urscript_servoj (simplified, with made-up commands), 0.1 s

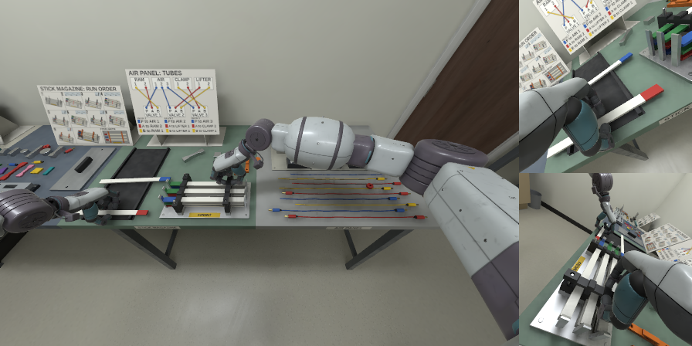R joints 95 29 -86 101 87 -51 -19, 623 120 902, -4 5 -100, 6 100 4, 5, tips 25 40 133, 27 74 134, 9 56 79. L joints 118 97 -124 113 54 -30 35, 534 572 831, 0 0 -100, -100 1 0, 10, tips 24 -37 133, 26 -80 135, 9 -54 92. Torso joints 475. Base. Head 0 48. Camera 198 0 1435, 67 0 -74, 0 -100 0
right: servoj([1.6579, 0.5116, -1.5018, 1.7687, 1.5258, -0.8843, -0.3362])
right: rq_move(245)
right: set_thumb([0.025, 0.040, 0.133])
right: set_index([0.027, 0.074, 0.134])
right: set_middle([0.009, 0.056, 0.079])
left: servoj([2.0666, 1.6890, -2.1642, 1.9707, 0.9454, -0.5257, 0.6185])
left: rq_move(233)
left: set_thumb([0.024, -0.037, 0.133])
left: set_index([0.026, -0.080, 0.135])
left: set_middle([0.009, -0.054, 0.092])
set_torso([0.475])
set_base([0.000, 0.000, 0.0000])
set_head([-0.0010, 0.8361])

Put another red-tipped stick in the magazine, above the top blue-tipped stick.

right: servoj([1.6487, 0.5112, -1.5049, 1.7662, 1.5181, -0.8781, -0.3383])
right: rq_move(255)
right: set_thumb([0.026, 0.045, 0.132])
right: set_index([0.028, 0.068, 0.131])
right: set_middle([0.009, 0.055, 0.080])
left: rq_move(242)
left: set_thumb([0.024, -0.039, 0.133])
left: set_index([0.027, -0.075, 0.135])
left: set_middle([0.009, -0.055, 0.092])
set_base([0.000, 0.000, 0.0002])
set_head([-0.0004, 0.8348])
